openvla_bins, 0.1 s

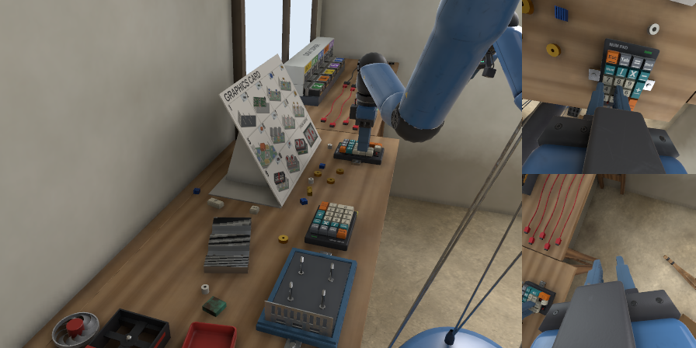R 599 -285 1338, -10 47 88, 98 -9 16, 28. L 293 -83 1267, 0 89 45, 33 -42 85, 21. Base. Camera 564, 0 -88 -47

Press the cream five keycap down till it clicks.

128 128 128 128 128 128 75 128 132 130 128 128 128 58 128 128 128
